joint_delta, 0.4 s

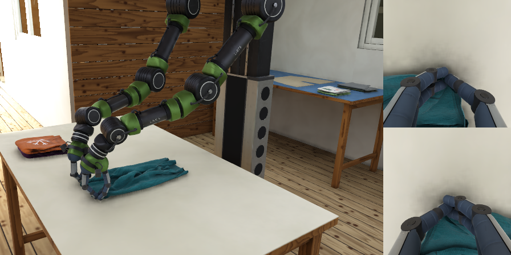R joints -11 29 51 14 -44 160, 671 -91 17, -5 0 -100, -91 -42 4, 0, tips 0 0 143, 12 2 146, -12 5 144. L joints -14 34 43 11 -40 164, 683 51 18, -5 0 -100, 91 -41 -4, 0, tips 0 5 145, 12 -7 147, -12 -8 145. Torso joints 711. Base. Camera 1194 1069 609, -65 -70 -30, -74 67 3

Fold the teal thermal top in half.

R498480551491472506500t500519488i500483491m500487495 L497475562485466515501t500475486i500522489m500516493 B500500500
